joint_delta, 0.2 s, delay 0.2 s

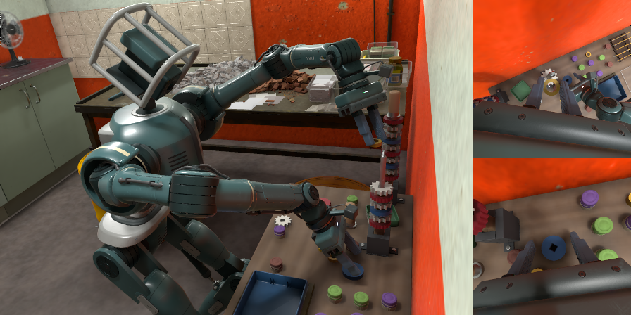R joints 107 23 -125 94 -115 49 82, 593 -96 45, 57 5 -82, 8 -100 0, 64. L joints 119 14 -100 59 -69 73 9, 618 25 315, 40 -30 -87, -60 -80 1, 29. Torso joints 265. Base. Camera 675 -863 741, -38 80 -46, 92 37 -12

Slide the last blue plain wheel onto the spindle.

L482439504395500508461494 B500500500
